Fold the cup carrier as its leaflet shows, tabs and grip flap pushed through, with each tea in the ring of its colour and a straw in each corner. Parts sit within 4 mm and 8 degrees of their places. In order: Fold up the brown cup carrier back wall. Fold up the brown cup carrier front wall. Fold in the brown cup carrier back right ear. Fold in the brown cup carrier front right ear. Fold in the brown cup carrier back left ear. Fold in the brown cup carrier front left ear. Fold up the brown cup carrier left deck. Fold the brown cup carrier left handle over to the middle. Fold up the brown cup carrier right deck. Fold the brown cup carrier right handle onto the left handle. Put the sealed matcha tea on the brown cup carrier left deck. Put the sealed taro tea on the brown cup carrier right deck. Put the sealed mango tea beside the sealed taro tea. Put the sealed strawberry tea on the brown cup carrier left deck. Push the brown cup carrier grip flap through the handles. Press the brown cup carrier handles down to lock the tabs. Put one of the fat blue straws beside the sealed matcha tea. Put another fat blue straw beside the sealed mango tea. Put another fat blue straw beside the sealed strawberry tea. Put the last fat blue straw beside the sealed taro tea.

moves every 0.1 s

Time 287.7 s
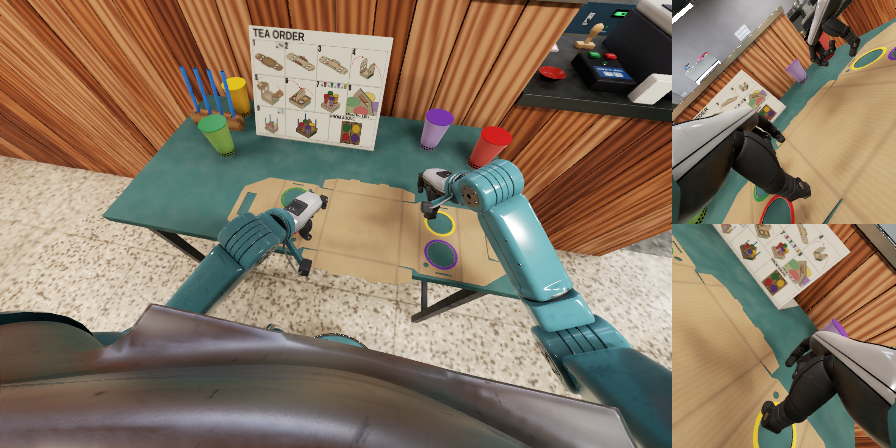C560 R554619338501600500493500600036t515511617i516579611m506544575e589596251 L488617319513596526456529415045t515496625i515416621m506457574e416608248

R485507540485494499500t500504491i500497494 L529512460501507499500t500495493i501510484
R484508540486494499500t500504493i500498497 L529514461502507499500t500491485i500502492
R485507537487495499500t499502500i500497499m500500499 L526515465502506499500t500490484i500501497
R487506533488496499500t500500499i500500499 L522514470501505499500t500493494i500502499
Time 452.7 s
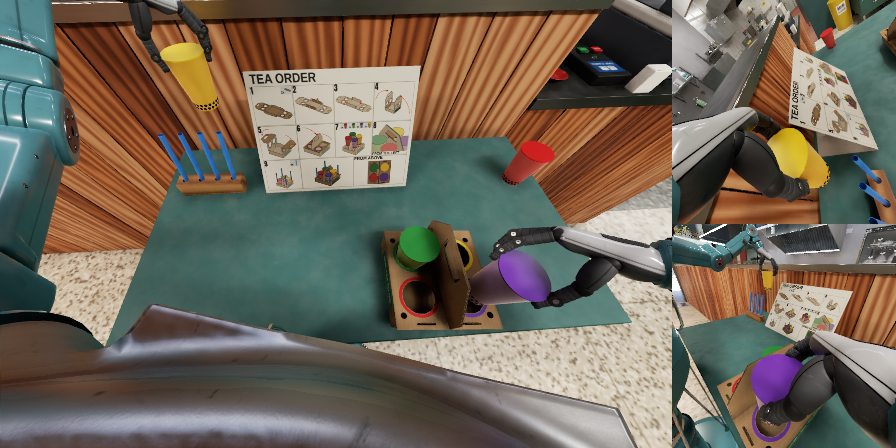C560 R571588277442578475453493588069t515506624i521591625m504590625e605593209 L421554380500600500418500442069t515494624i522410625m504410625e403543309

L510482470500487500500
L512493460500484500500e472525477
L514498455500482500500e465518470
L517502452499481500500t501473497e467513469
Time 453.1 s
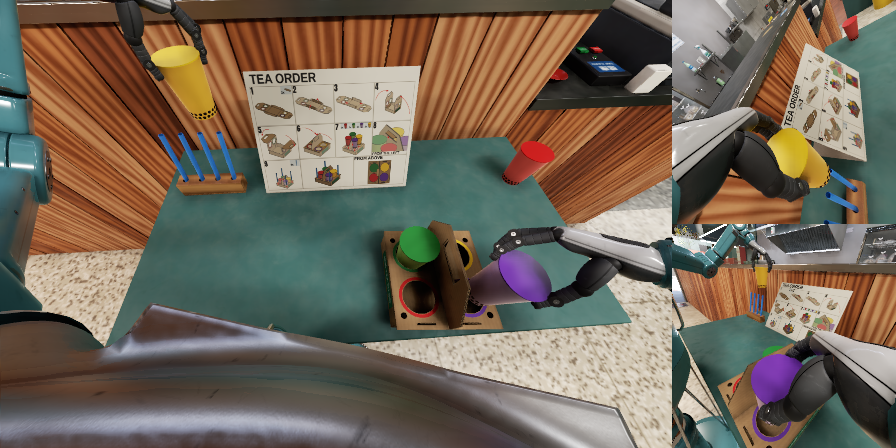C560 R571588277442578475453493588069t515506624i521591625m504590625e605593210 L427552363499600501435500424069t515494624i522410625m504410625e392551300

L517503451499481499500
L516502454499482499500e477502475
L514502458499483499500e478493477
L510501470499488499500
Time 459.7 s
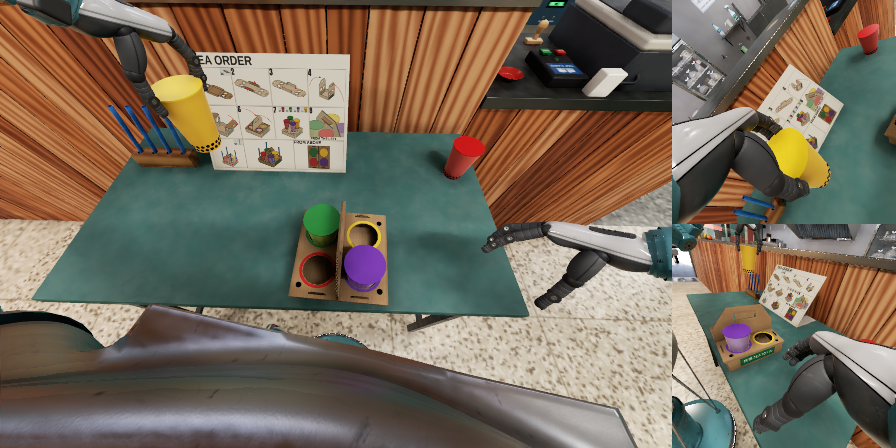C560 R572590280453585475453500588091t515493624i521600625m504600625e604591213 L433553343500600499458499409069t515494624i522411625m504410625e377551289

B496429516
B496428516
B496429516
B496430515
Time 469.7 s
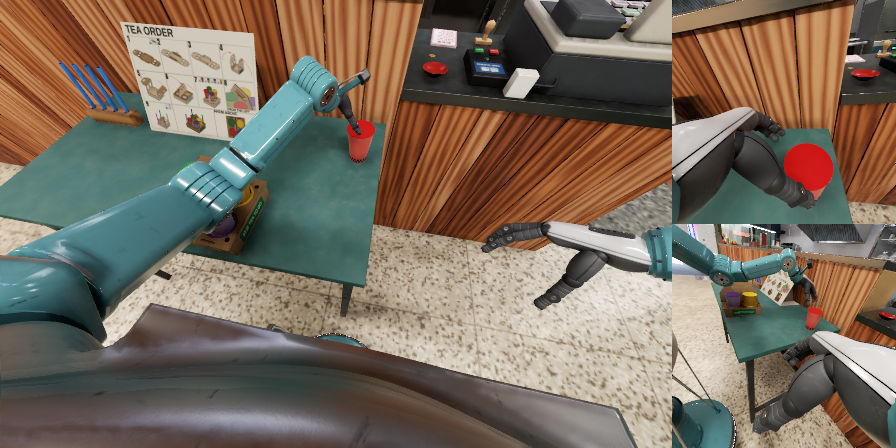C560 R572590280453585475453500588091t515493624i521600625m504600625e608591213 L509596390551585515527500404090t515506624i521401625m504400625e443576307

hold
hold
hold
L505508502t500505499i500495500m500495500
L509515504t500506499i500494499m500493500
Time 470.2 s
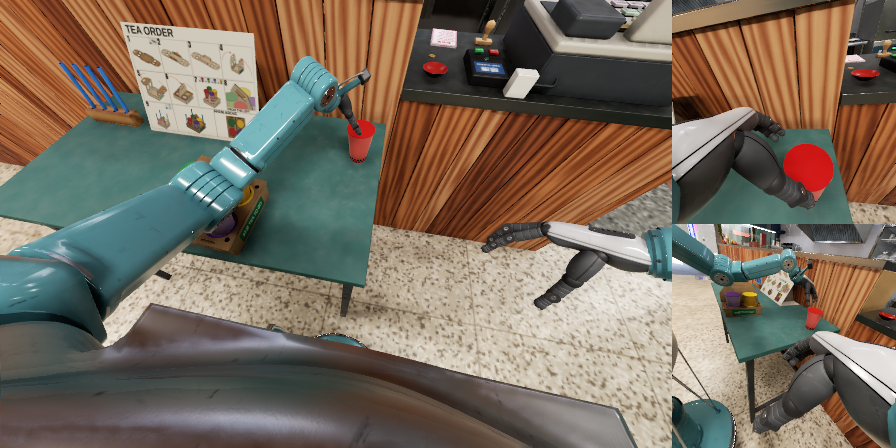C560 R572590280453585475453500588091t515493624i521600625m504600625e608591213 L510597391551585515527500404093t515507624i521399625m504399625e444576307

L511517504
L509515503
L509514502t500501500
L508514503
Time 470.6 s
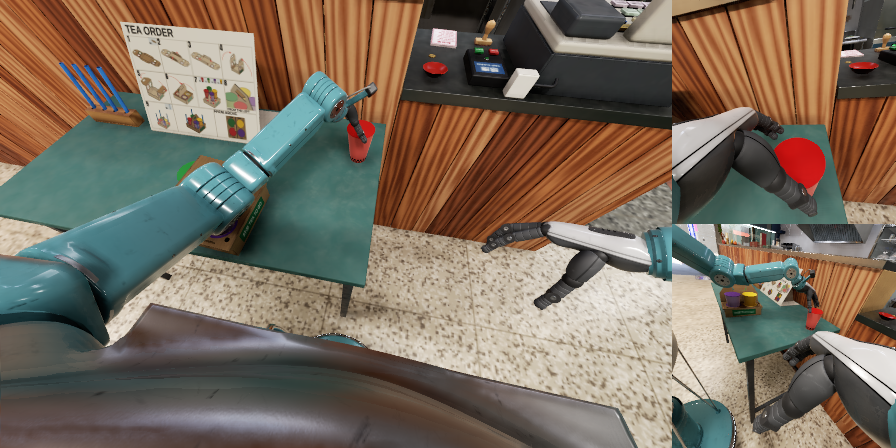C560 R572590280453585475453500588091t515493624i521600625m504600625e608591213 L514604392551585514527500404096t515512623i521395624m504394625e449576306

L508513502
L507512502
L504507501
hold
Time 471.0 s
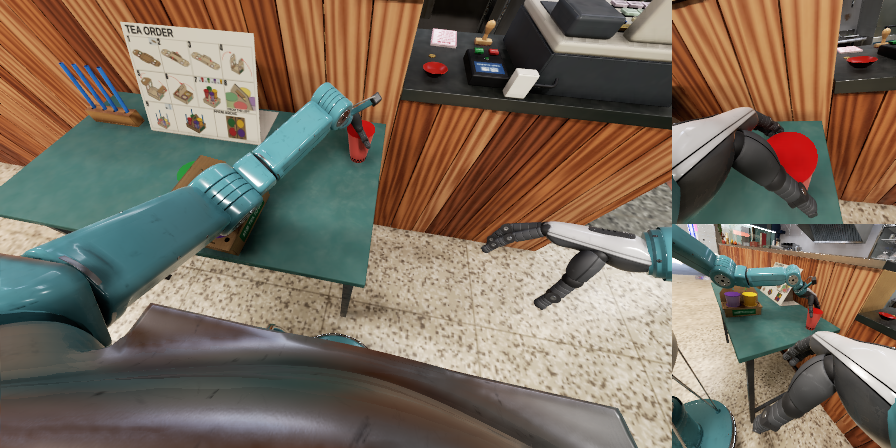C560 R572590280453585475453500588091t515493624i521600625m504600625e608591213 L517608393551585514527500404096t515512623i521395624m504394625e452576306

hold
Lt500496501i500507501m501503500
L500501500t500490501i500513501m501508500
Lt500487501i500515501m500512500
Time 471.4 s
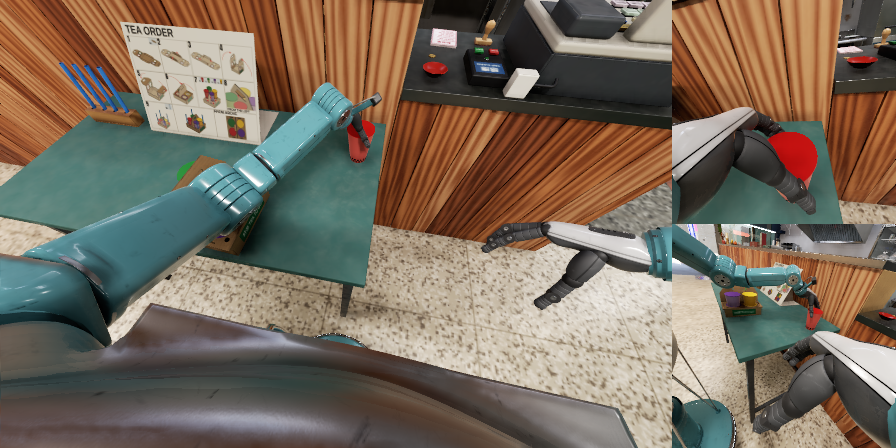C560 R572590280453585475453500588091t515493624i521600625m504600625e608591213 L517608393551585515527500404091t515508623i521405625m504399625e452576306

Lt500495501i500513500m500512500
Lt500501501i500500501m500512500
Lt500495502i500506501m500501500
Lt500479503i500514501m500503500
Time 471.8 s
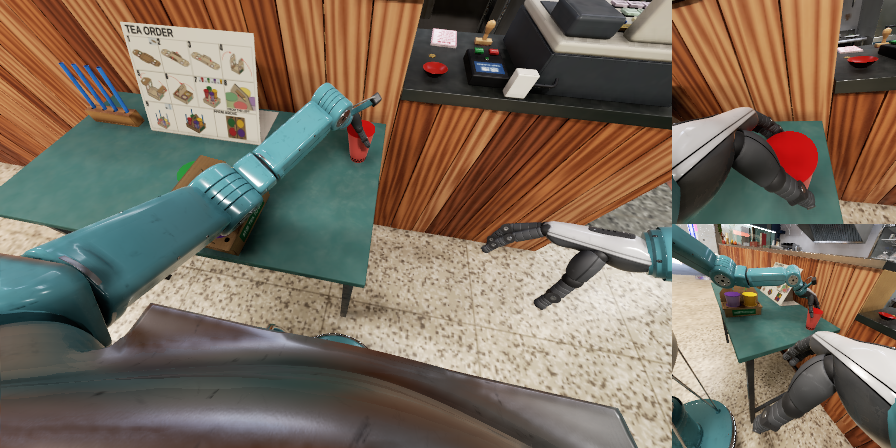C560 R572590280453585475453500588091t515493624i521600625m504600625e608591213 L517609393551585515527500404081t515505625i521409626m504409625e452576306

Lt501462502i499525499m500507500
Lt501459499i499527497m500511499
Lt501461497i499530496m500512498
Lt501463497
hold
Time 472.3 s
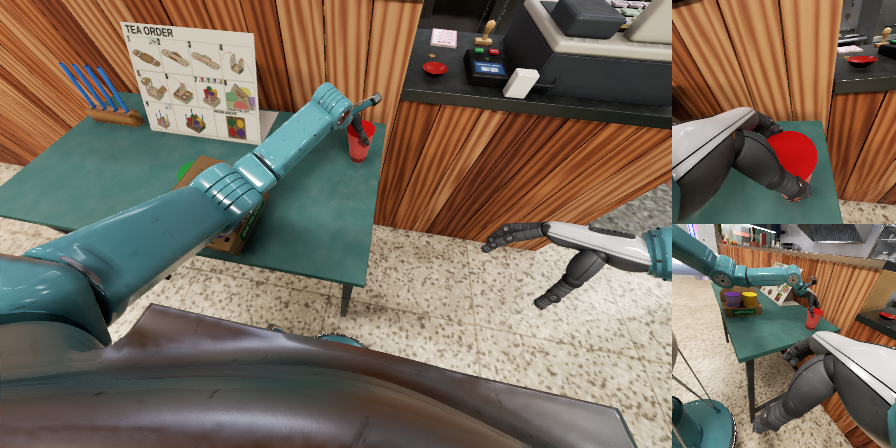C560 R572590280453585475453500588091t515493624i521600625m504600625e608591213 L517609393551585514527500404071t515496626i521411625m504411625e452576306

Li500530497
hold
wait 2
L500498500
L499488500e495496504
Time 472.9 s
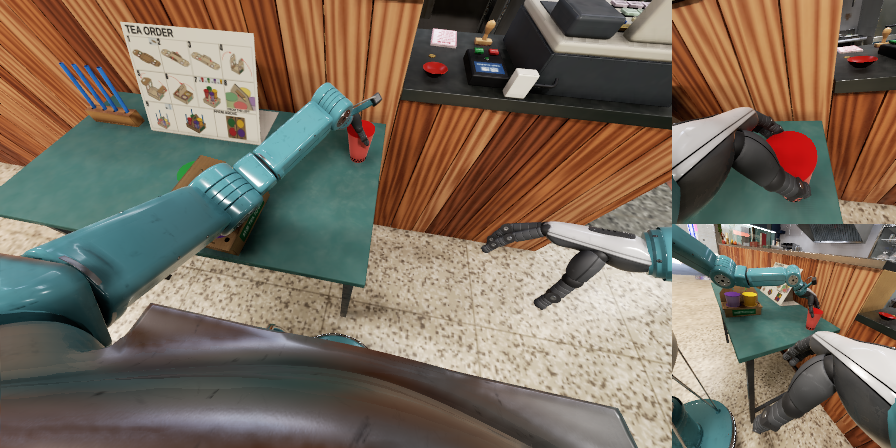C560 R572590280453585475453500588091t515493624i521600625m504600625e608591213 L517609393551585514527500404070t515496626i522411625m504411625e452576306

L496475499
L486465495
L474461490500500499500
L465461488499499498500
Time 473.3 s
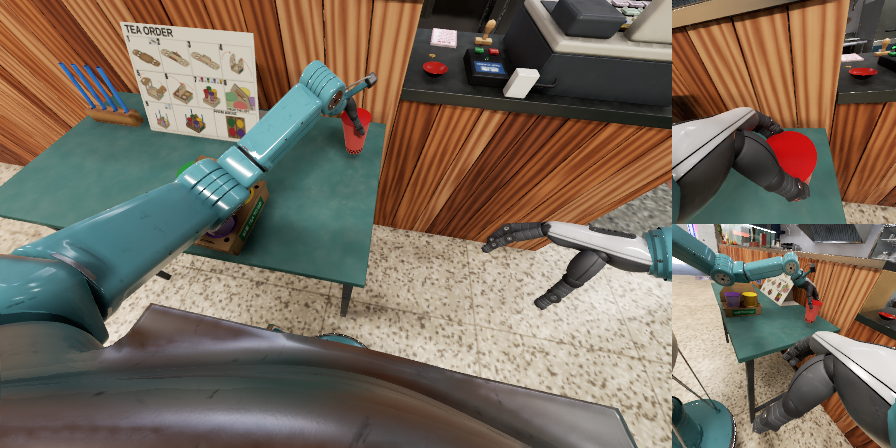C560 R572590280453585475453500588091t515493624i521600625m504600625e608591213 L511596391551584515528500404070t514496626i522411625m504411625e445575307

L462461486
L461462485499499499500t504466498
L460462485e466494500
L460462486499499498500e467492500
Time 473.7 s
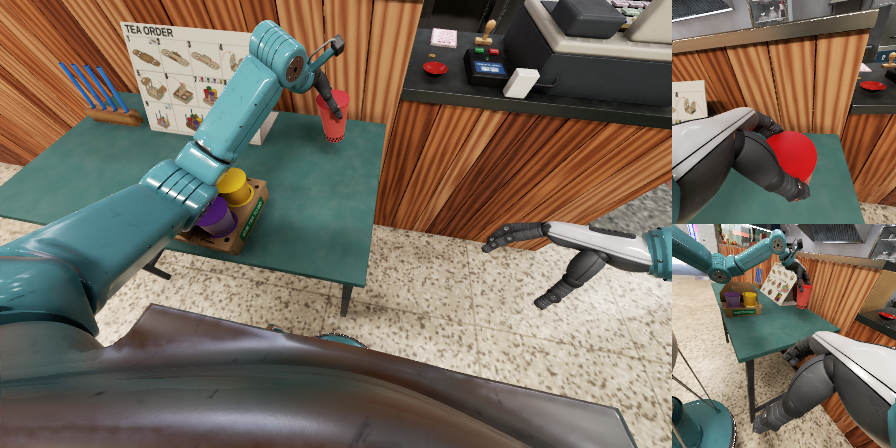C560 R572590280453585475453500588091t515493624i521600625m504600625e608591213 L497582386553584515529499404070t514496626i522411625m504411625e431575307

L460461486e470491500
L461462486e472490500
L460462486499499499500e473488499
L460462486499499498500t505466498i498530497e474486499
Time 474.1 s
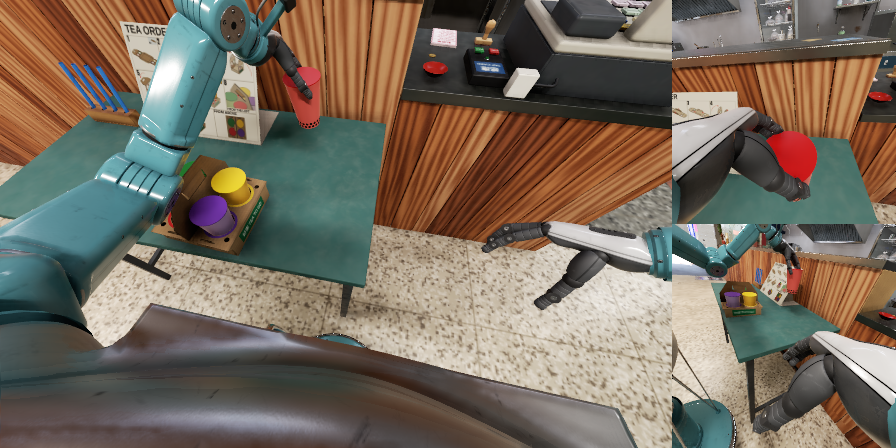C560 R572590280453585475453500588091t515493624i521600625m504600625e608591213 L478565379554583515531497405070t514496626i522411625m504411625e419571307

L460461485500499498500
L460461485500499499500
L460462486499499499500
L459463485499499498500
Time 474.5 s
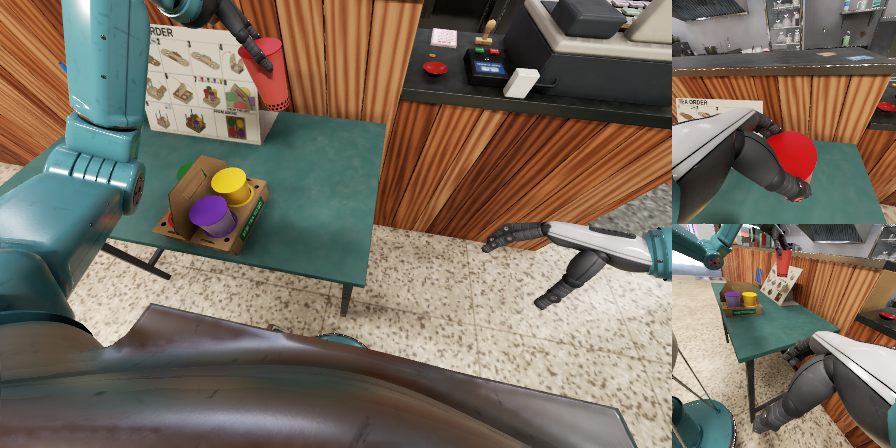C560 R572590280453585475453500588091t515493624i521600625m504600625e608591213 L461549373556581516532496405071t516496626i520411625m504411625e409564306

L458466484e472479493
L455470483e460474485
L453474482499499499500e457475479
L451480481e462483476
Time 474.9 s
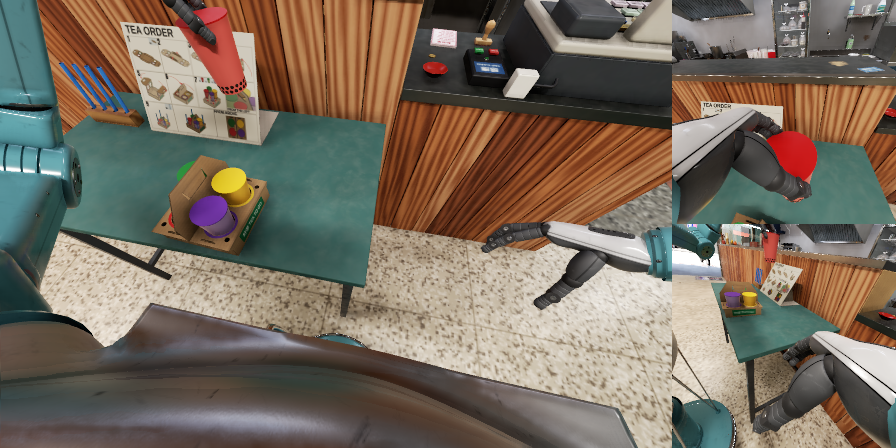C560 R572590280453585475453500588091t515493624i521600625m504600625e608591213 L442537366557580516533495406071t516496626i520411625m504411625e394555301

L450485480e461485469
L449491479e463488465
L449494478500499499500t502466498m501511499
L449498478
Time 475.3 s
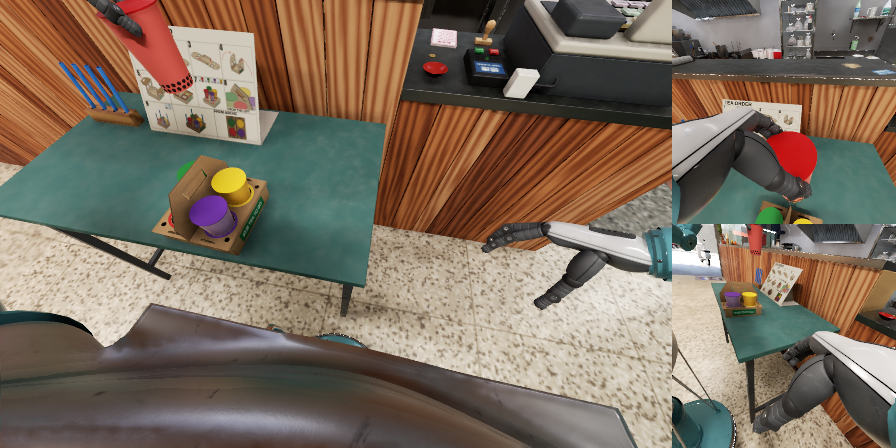C560 R572590280453585475453500588091t515493624i521600625m504600625e608591213 L421532357558580516534494406071t516496626i520411625m504411625e379550286

L449500479
L452506477e488511474
L456514476499500500500e497524482
L465528476e501533480
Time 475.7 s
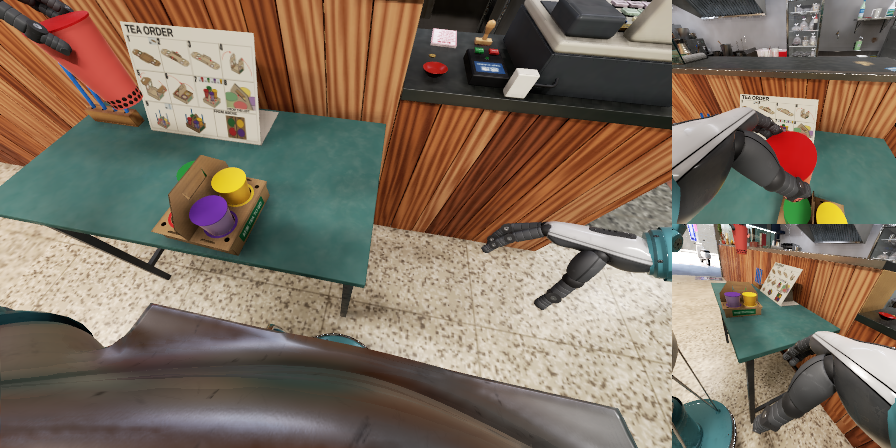C560 R572590280453585475453500588091t515493624i521600625m504600625e608591213 L400535347559579516534494406071t515496626i520411625m504411625e373555275

L475539476499499499500e503537474
L487547478e506540470
L497551481t501466498e511541470
L504553484499499500500e517542473
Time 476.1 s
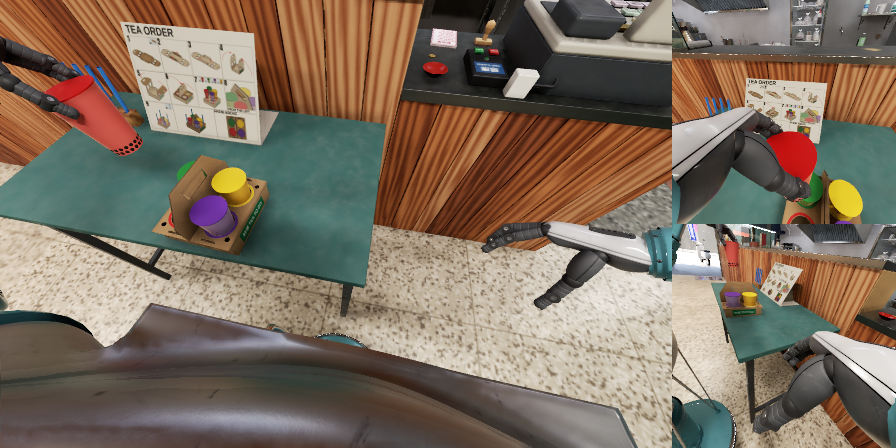C560 R572590280453585475453500588091t515493624i521600625m504600625e608591213 L394554338559579517535494407071t515496626i520411625m504411625e376573263

L506553485
L507552485499500499500
L507551485499500499500
L507546486
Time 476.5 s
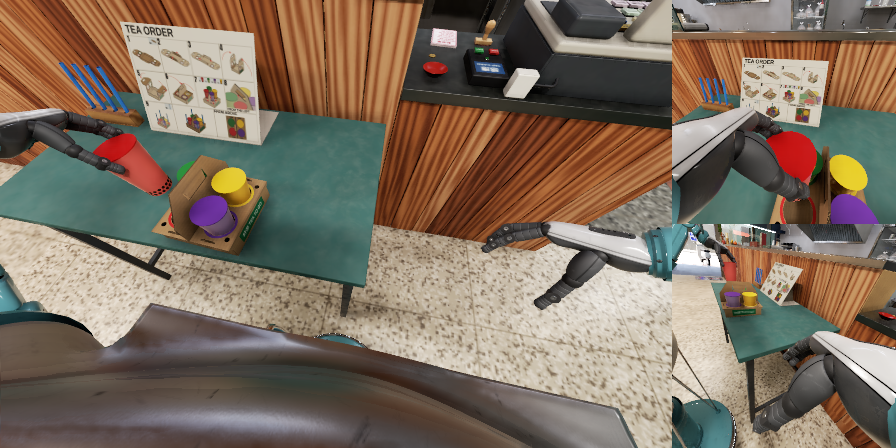C560 R572590280453585475453500588091t515493624i521600625m504600625e608591213 L396577332560578517536493407071t513496626i520411625m504411625e387590251

L506539488
L503522493499500499500t504467498
L501507498
L500500500500500500500
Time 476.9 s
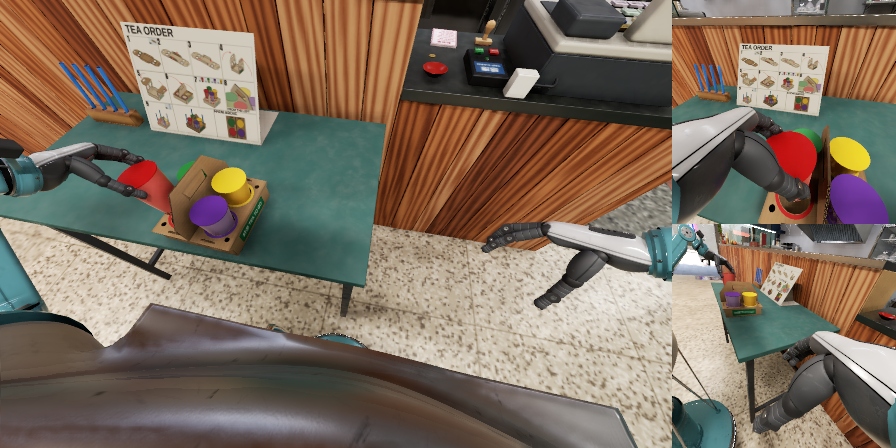C560 R572590280453585475453500588091t515493624i521600625m504600625e608591213 L398588328561578517536492407071t514496626i520411625m504411625e392595244

hold
hold
L500498500
L500500500
L501508500
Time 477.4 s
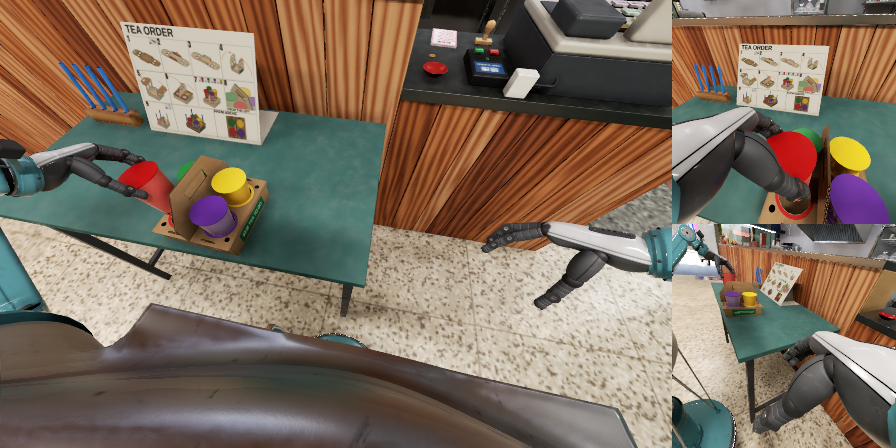C560 R572590280453585475453500588091t515493624i521600625m504600625e608591213 L398588328560578517536492407071t514496626i520411625m504411625e393595244

L502516500
L503518500
L504516499500500501500
L503515499500500502500
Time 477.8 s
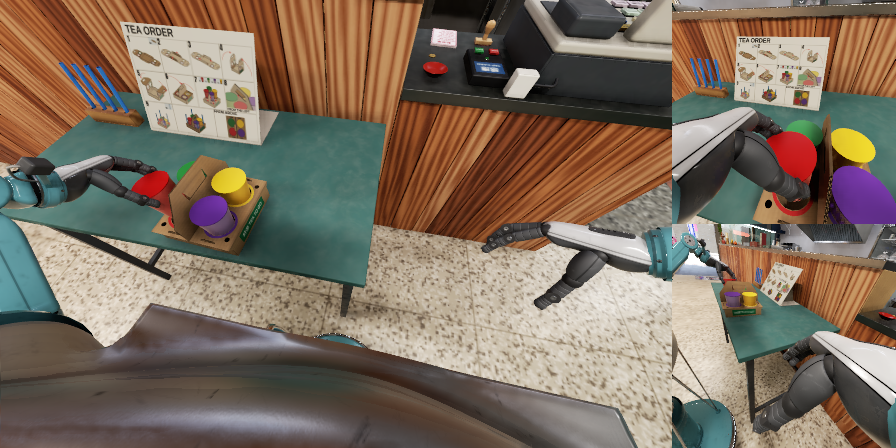C560 R572590280453585475453500588091t515493624i521600625m504600625e608591213 L399596328560578517536492407071t514496626i520411625m504411625e396598241

L503514499501500502500t505467498
L505514499501500504500
L506514498501500505500
L505514498501500506500
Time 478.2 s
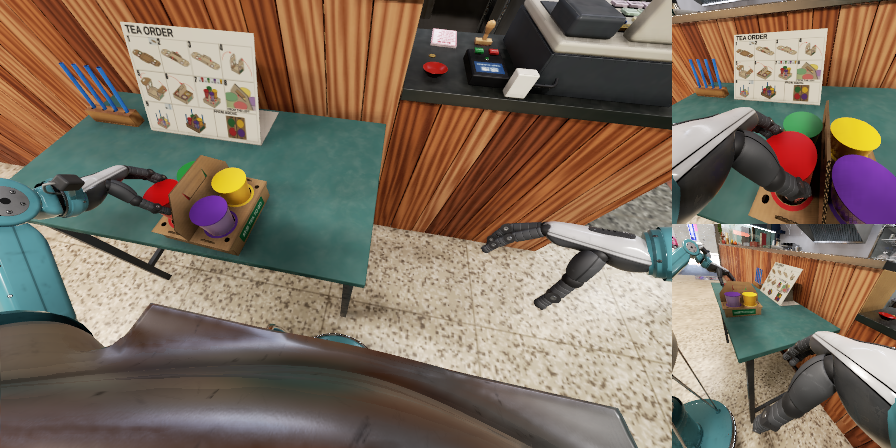C560 R572590280453585475453500588091t515493624i521600625m504600625e608591213 L401603328555582518536496407070t516496626i520411625m504411625e400600238

L504513498502500505500
L504512499502500504500
L503511499501500504500
L502506499
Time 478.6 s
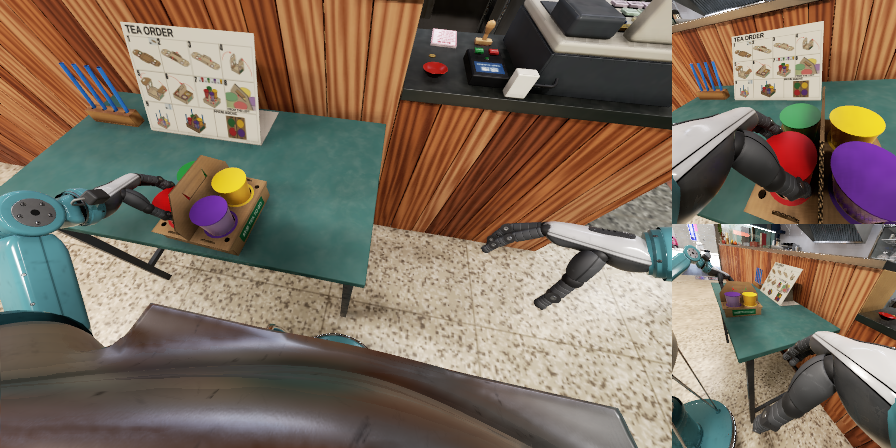C560 R572590280453585475453500588091t515493624i521600625m504600625e608591213 L402608328549585519536500407070t516496626i520411625m504411625e403602234

hold
L500500500t501467498
hold
L500501500t501475500i500523499m500508500
Lt500492501i500508500m500503500
Lt500501500i500499500m500499500
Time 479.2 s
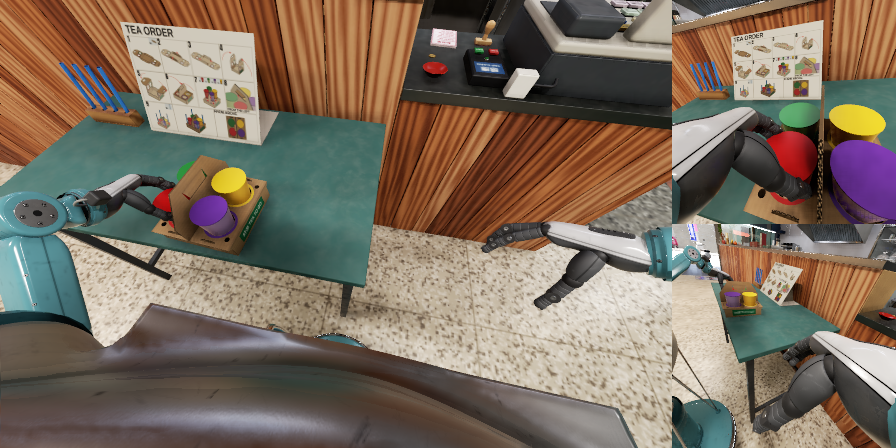C560 R572590280453585475453500588091t515493624i521600625m504600625e608591213 L402608328549585519536500407073t516498626i521410625m504411625e404602234

Lm500499500
Lt500500501i499499500m500498500
Lt500500501i499498500m500498500
Lt500503500i500494500m500493500
Lt500504499i500492500m500491500
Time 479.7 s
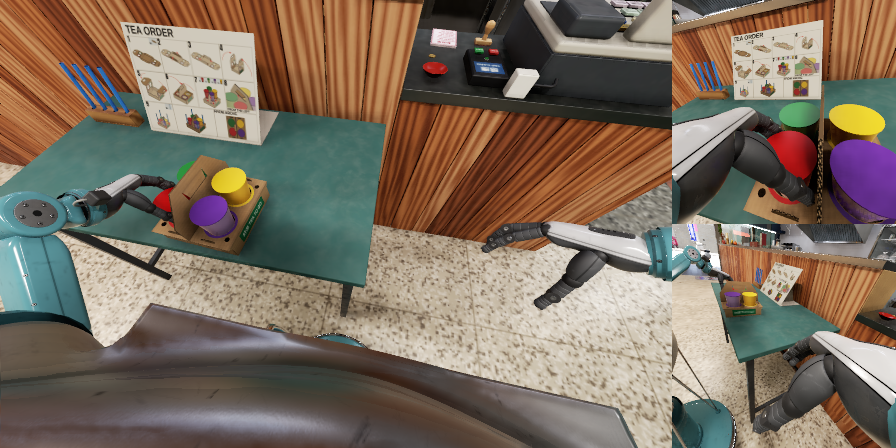C560 R572590280453585475453500588091t515493624i521600625m504600625e608591213 L402608327550585519536500407083t516504625i520405625m504407625e404602234

Lt499505499i501493500m500493500
Lt499506498i501498500
hold
Lt499500500
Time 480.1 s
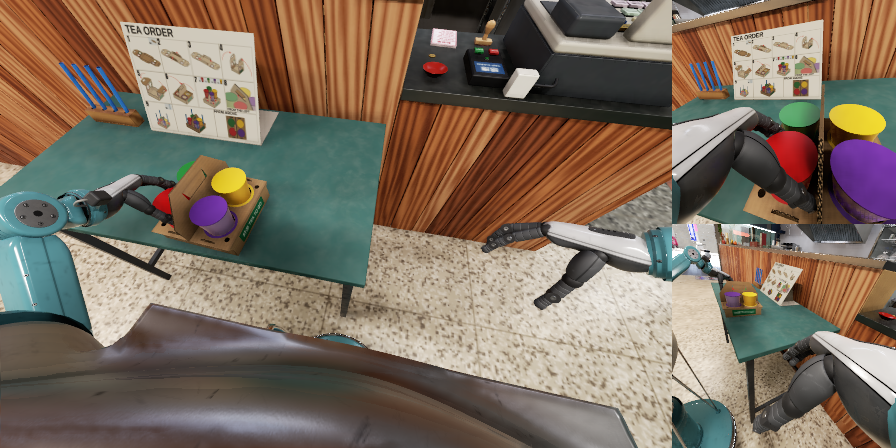C560 R572590280453585475453500588091t515493624i521600625m504600625e608591213 L402608328550585519536500407095t515510624i521400625m504400626e404602234

Lt500498501
hold
L499498500t500497501
L494490498t500497500
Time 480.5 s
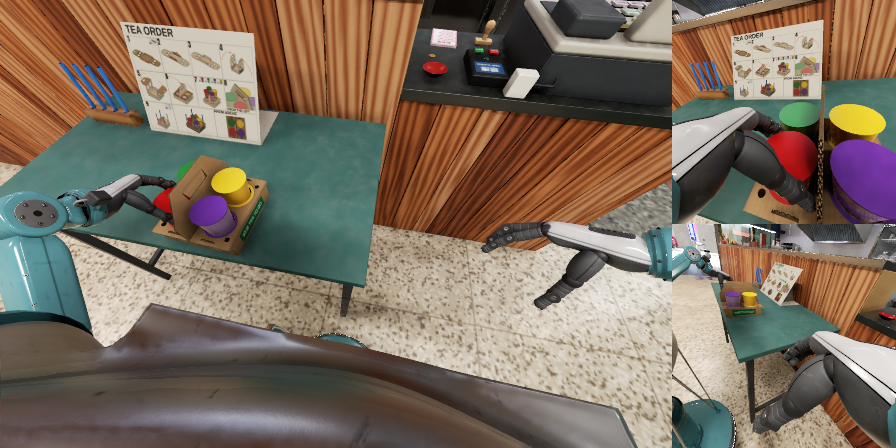C560 R572590280453585475453500588091t515493624i521600625m504600625e608591213 L402608328550585519536500407093t515508624i521400625m504400626e403602234

L489481496t500497500
L487475495t500499500
L488472495
L492469497
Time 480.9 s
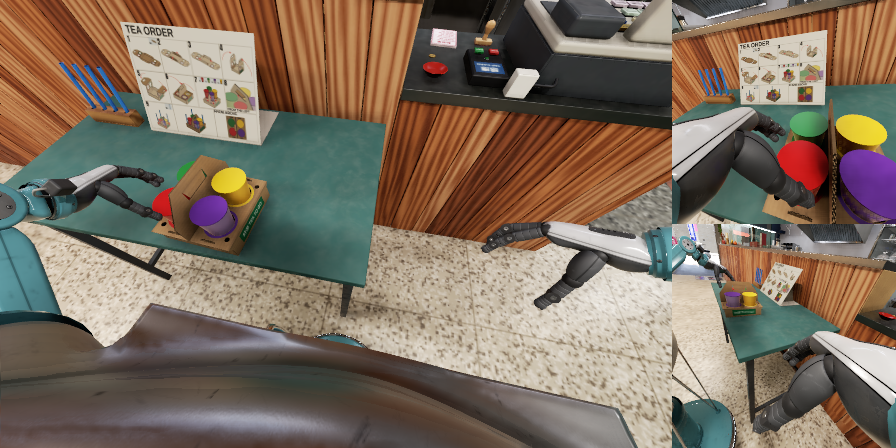C560 R572590280453585475453500588091t515493624i521600625m504600625e608591213 L397598326550585519536500407091t515506625i521400625m504400626e398599236

L496471498
L498482499
L500493500
hold
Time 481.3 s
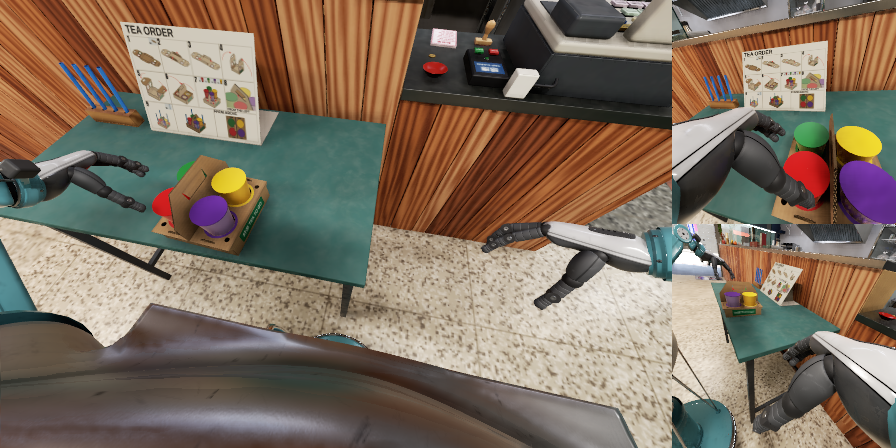C560 R572590280453585475453500588091t515493624i521600625m504600625e608591213 L396590325549585519536500407091t515506625i521400625m504400625e393596239

hold
hold
B499504500
B498512500
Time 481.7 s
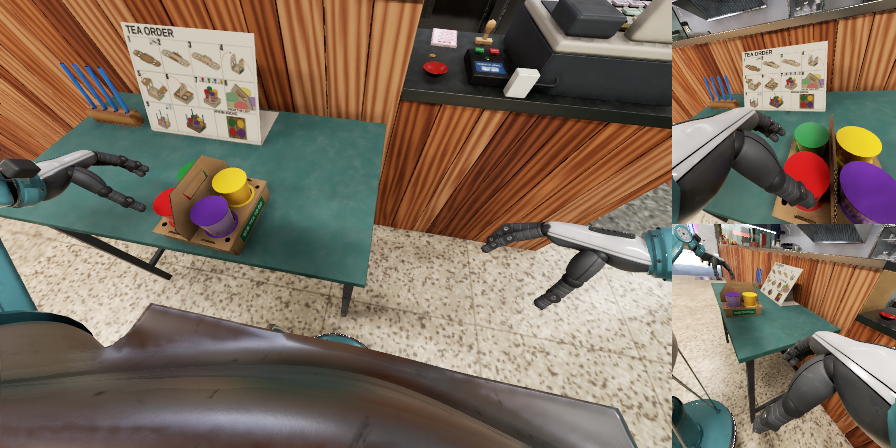C560 R572590280453585475453500588091t515493624i521600625m504600625e607591213 L396590325549585519536500407091t515506625i521400625m504400625e393596239

B498522500
B497531500
B495538500
B494545500
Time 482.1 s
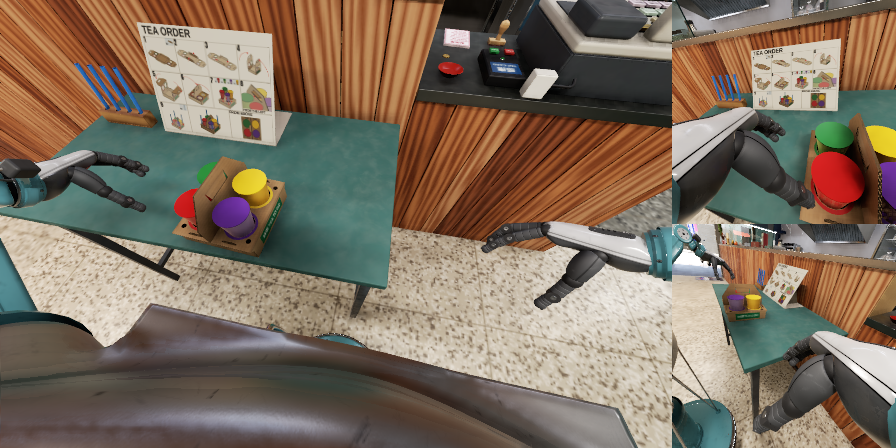C560 R572590280453585475453500588091t515493624i521600625m504600625e610591213 L396590325549585519536500407091t515506625i521400625m504400625e396596238

B494552500
B493557500
B492561500
B492565500
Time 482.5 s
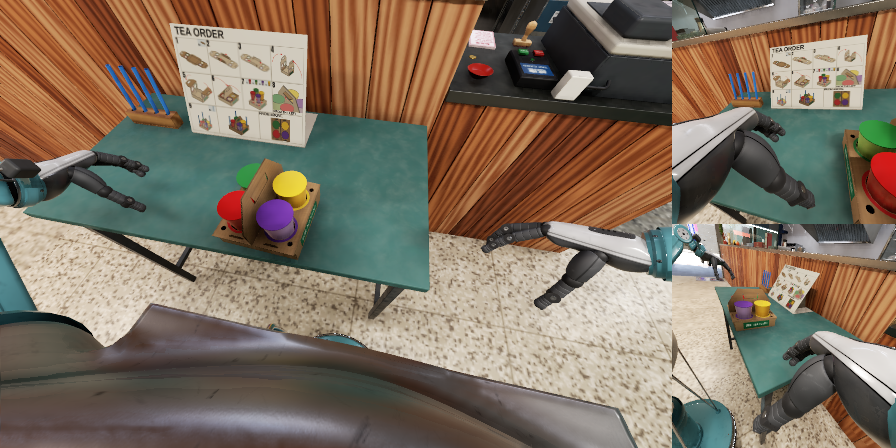C560 R572590280453585475453500588091t515493624i521600625m504600625e611591213 L396590325549585519536500407091t515506625i521400625m504400625e397596238

B492567500
B492568500
B492568500
B492566500
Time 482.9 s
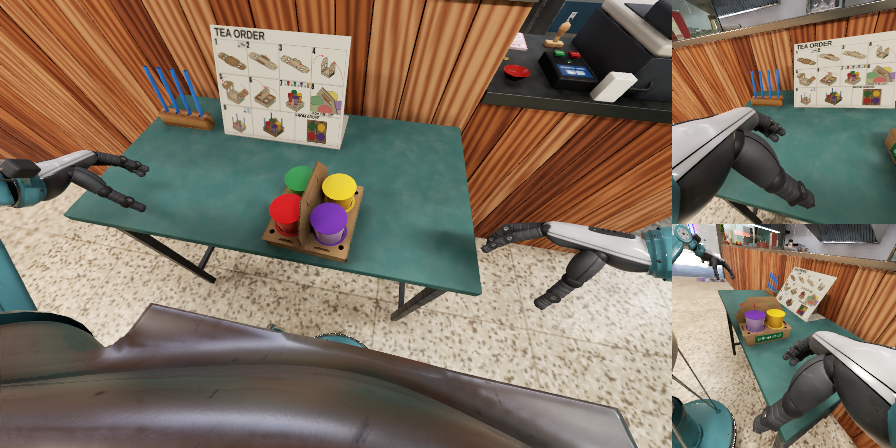C560 R572590280453585475453500588091t515493624i521600625m504600625e608591213 L396590325550585519536500407091t515506625i521400625m504400625e393596239

B492564500
B492560500
B493555500
B494550500
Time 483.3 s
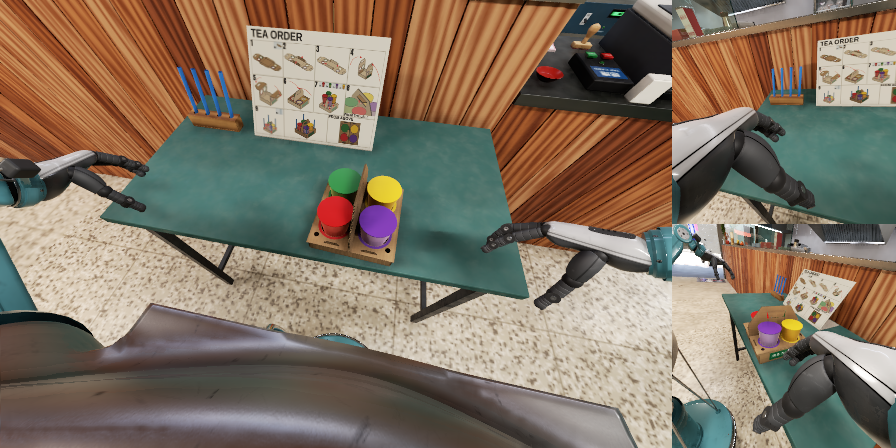C560 R572590280453585475453500588091t515493624i521600625m504600625e608591213 L397590325550585519536500407091t515506625i521400625m504400625e394596239

B495544500
B496536500
B497527500
B498519500
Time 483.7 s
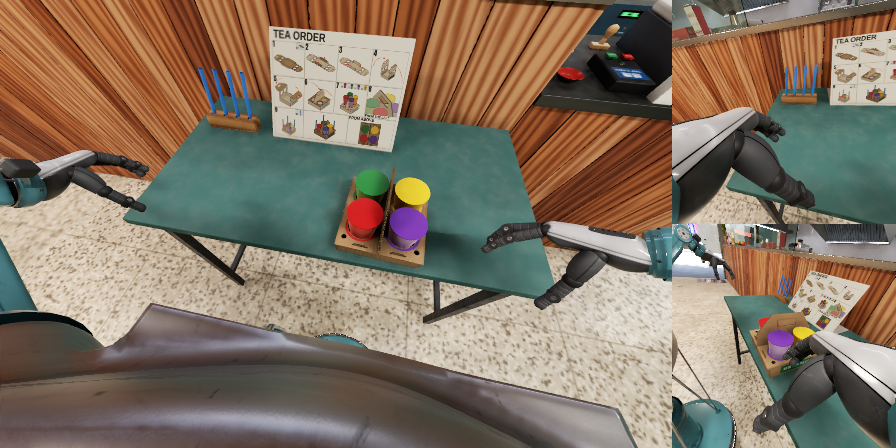C560 R572590280453585475453500588091t515493624i521600625m504600625e609591213 L397590325550585519536500407091t515506625i521400625m504400625e395596239

B499511500
hold
hold
hold
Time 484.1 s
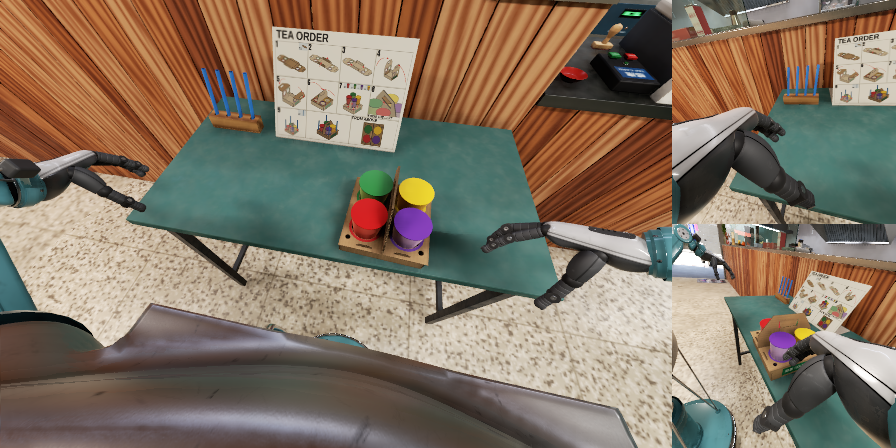C560 R572590280453585475453500588091t515493624i521600625m504600625e607591213 L396590325550585519536500407091t515506625i521400625m504400625e393596239

hold
hold
R497498511504503506500 L514497507502505502500t500496500i500505500m500505500
R494497522509505512500 L529494514504511505500t500490500i500511500m500510500
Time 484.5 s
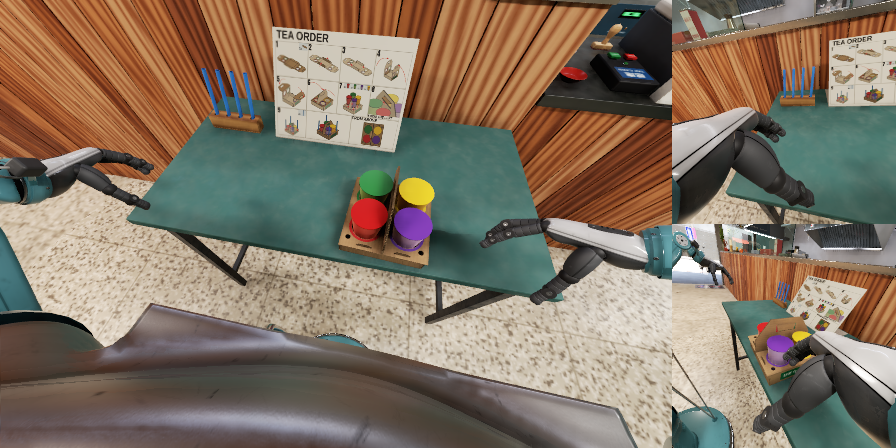C560 R571590283448583480455493589091t515493624i521600625m504600625e607592214 L400589327549585518532502405085t515503625i521404625m504403625e393596240

R492497526511506514500 L537492518506514507500t500489500i500512500m500512500
R492497526510507514500 L540491519507515507500t500490500i500512500m500512500
R492497525510507515500 L542492519507516507500t500490500i500512500m500512500
R492498525511507515500 L542492519507516507500t500490500i500512500m500512500
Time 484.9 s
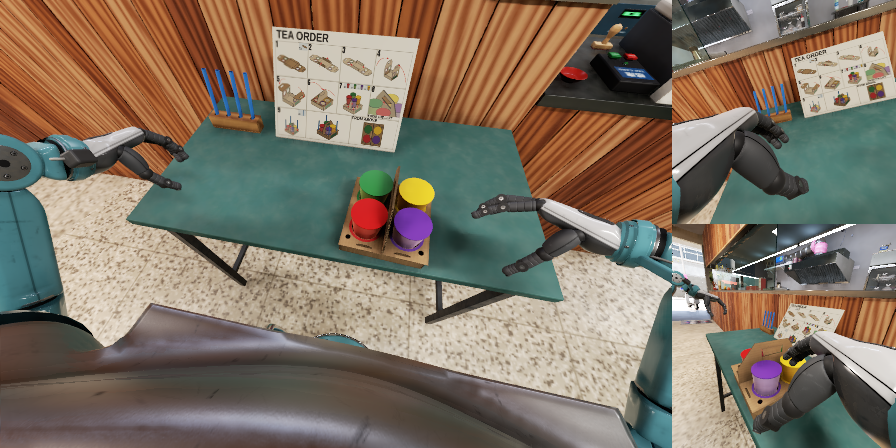C560 R567588295430571498468471590091t515493624i521600625m504600625e598599216 L417586335543589516509514401056t515490625i521420625m504418626e391594247

R492498525511507515500 L541492516506516507500t500491500i500512500m500512500
R492497524510507514500 L541493512506516506500t500491500i500505500m500506500
R492498524510507514500 L541494509507516506500t500491500i500505500m500506500
R492498524511507514500 L541495505507516507500t501493499i500507499m500504499e504498520
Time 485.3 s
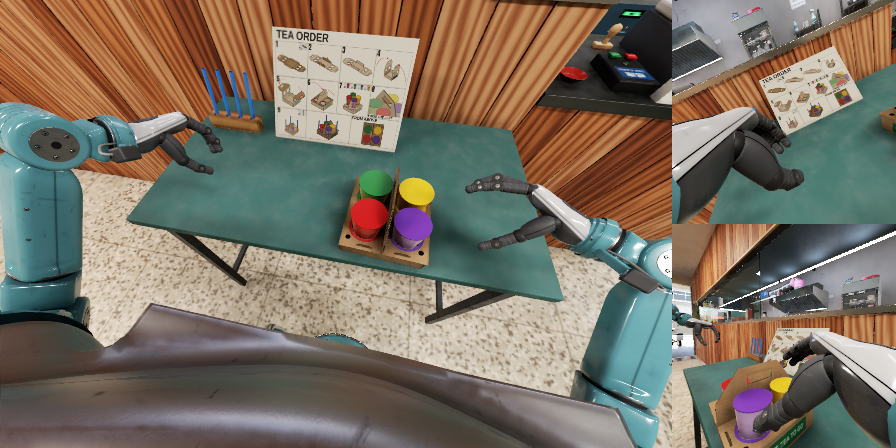C560 R563586306417554515485452587091t515493624i521600625m504600625e586605219 L435584340537592515483522404035t515479625i521429625m504428626e390592257

R492498524511507515500 L540497501507516507500t500499500i500502500m500502500
R491498525510507515500e472509510 L539498497507516506500t500496499i500502500m500502500
R491498525510507514500e481506506 L538499494506516506500t500499500i500498500m501500500
R491499525511507514500e487503504 L537499492506516507500t500499500i500499500
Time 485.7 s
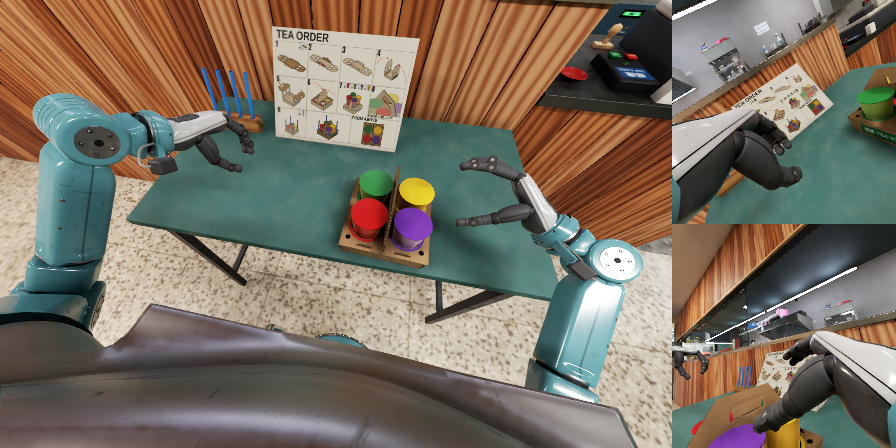C560 R559584317410531530505438578091t515493624i521600625m504600625e575609223 L451583338531594516459528413030t515476624i521431625m504430625e392591265

R491499525511507514500e488502505 L536499491507516507500
R490499525510507515500e487502509 L536499491507516507500
R490498526510507515500e485502513 L535500491506516506500m499500500
R491498525509507513500e484501515 L534500491506516506500
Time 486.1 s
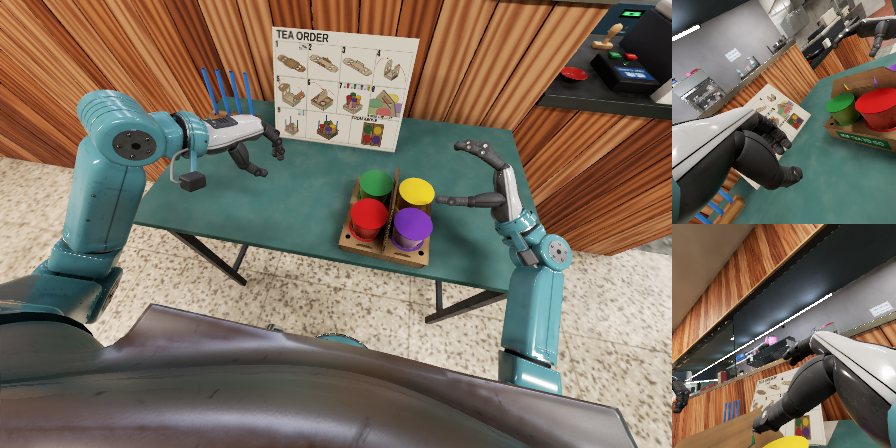C560 R555583329409506542526430567091t515493624i521600625m504600625e570610227 L466583334525595518437530428031t515476624i521430625m504430625e395590272

R494499516506504508500e489501510 L534500491506516507500
Re496500504 L534499491506516507500
L534500491506516507500
L534500491506516506500
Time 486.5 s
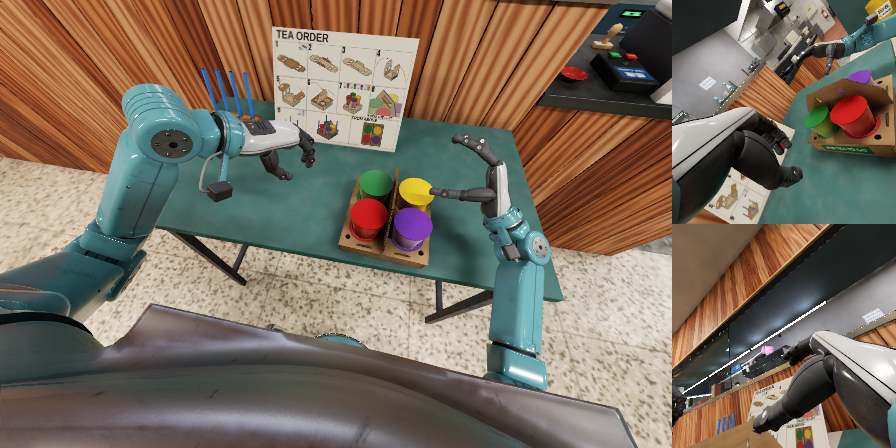C560 R554582331410500544531429563091t515493624i521600625m504600625e567610230 L481583331519596522419528448031t515476624i521430625m504430625e401589281

L534500491506515506500
L534500491507515507500
R500500500 L534500490507516507500
L534499490506516507500
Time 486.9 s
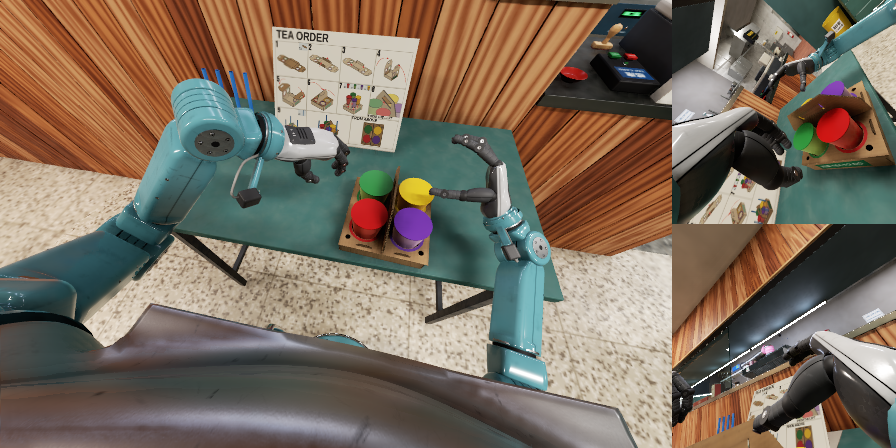C560 R554582331410500544531429563091t515493624i521600625m504600625e567610230 L495583327515595528407523471031t515476624i521430625m504430625e411588290

L534499491506516507500
L534500491506516507500
L535500490506516506500
L536500490506516507500
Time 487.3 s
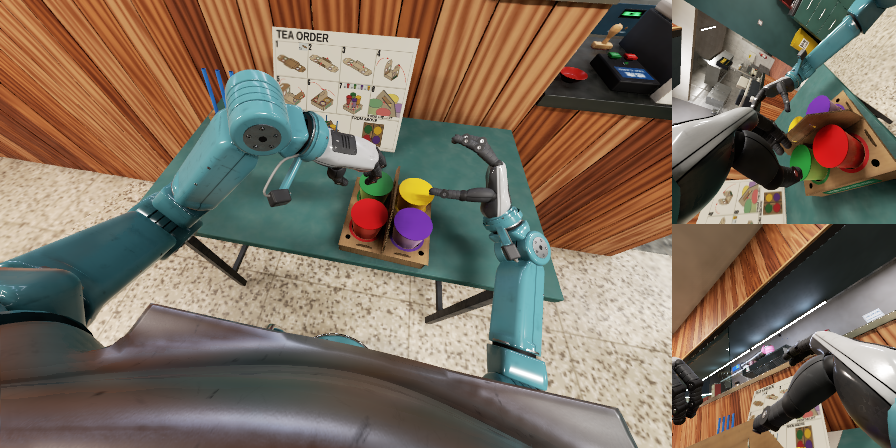C560 R554582331410500544531429563091t515493624i521600625m504600625e567610230 L508583323512594533401515493031t515476624i521430625m504430625e423585298

L536500490506516507500e534492513
L537500490506516507500e535492511
L537500489506516506500
L535500490506514506500
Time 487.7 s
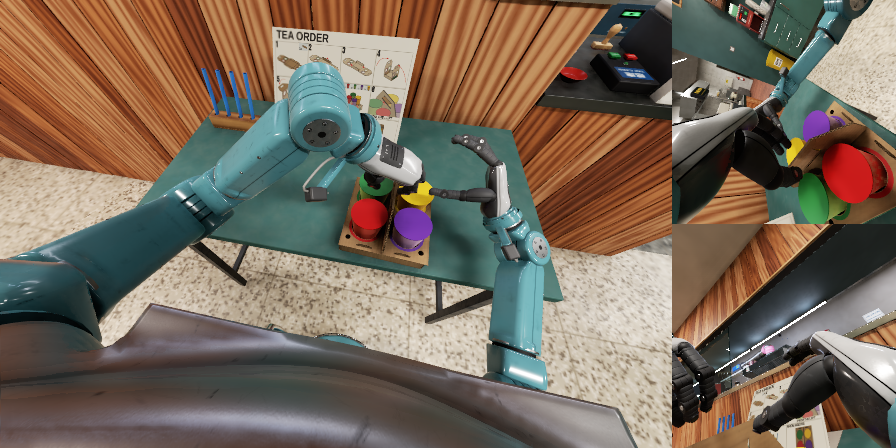C560 R554583331410500544531429563091t515493624i521600625m504600625e567610230 L526583319510591539402503520031t515476624i521430625m504430625e438581304

L522500494504509504500
L508500498
hold
hold
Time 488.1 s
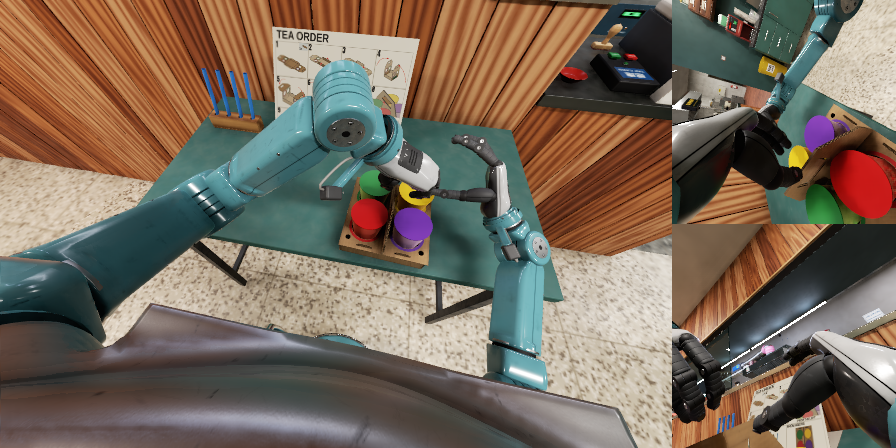C560 R554583331410500544531429563091t515493624i521600625m504600625e567610230 L530583318510591541403500525031t515476624i521430625m504430625e444578305

hold
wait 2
R493506502e500501498 L500510500
R486511504e501501497 L501520500
R483513504e501501497 L501524500
